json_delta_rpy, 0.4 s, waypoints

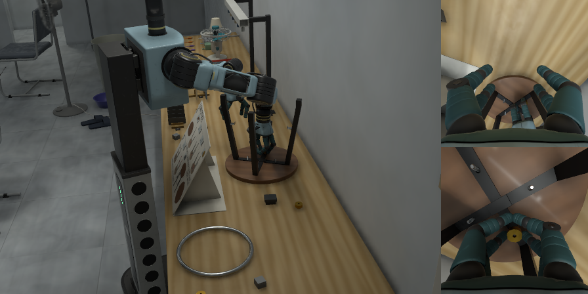R 434 -31 46, -8 -4 -100, -40 92 -1, 0, tips 19 -9 127, 19 4 126, -19 18 131, -19 -18 131. L 394 148 144, 0 0 -100, 100 9 0, 70, tips 18 43 131, 19 -43 131, -19 -43 131, -19 43 131. Base. Camera -382 -1700 1025, 32 83 -46, 92 -38 -5

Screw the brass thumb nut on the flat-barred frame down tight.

{"right": {"position": {"x": -1.2, "y": 4.9, "z": 0.5}, "rotation": {"roll": -0.2, "pitch": 0.1, "yaw": -16.4}, "grip": 0.19, "thumb": {"thumb_x": 0.0, "thumb_y": -10.6, "thumb_z": 3.6}, "index": {"index_x": 0.0, "index_y": 15.5, "index_z": 5.3}, "middle": {"middle_x": 0.0, "middle_y": 1.3, "middle_z": 0.1}, "ring": {"ring_x": 0.0, "ring_y": -1.2, "ring_z": 0.1}}, "left": {"position": {"x": 0.0, "y": -0.1, "z": 0.0}, "rotation": {"roll": 0.1, "pitch": 0.0, "yaw": 0.0}, "grip": 0.63, "thumb": {"thumb_x": 0.0, "thumb_y": 0.2, "thumb_z": 0.0}, "index": {"index_x": 0.0, "index_y": 0.1, "index_z": -0.2}, "middle": {"middle_x": 0.0, "middle_y": -0.3, "middle_z": 0.0}, "ring": {"ring_x": 0.0, "ring_y": 0.0, "ring_z": -0.2}}, "base": {"forward": -0.1, "left": -0.1, "turn_left": 0.0}}
